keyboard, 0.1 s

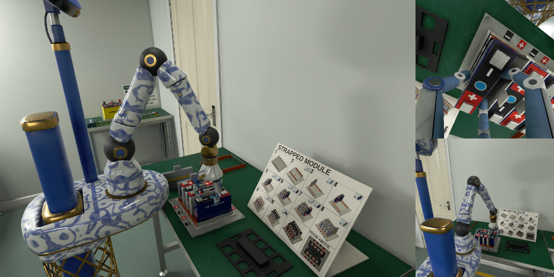R -16 566 893, -1 100 -2, -43 1 90, 64, tips 0 -37 146, 36 19 147, -38 18 147. Base. Camera 665, -2 34 94, 100 6 0

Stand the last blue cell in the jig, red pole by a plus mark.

> r7 z4 thumb 0 -5 0 index 4 3 0 middle -4 4 0
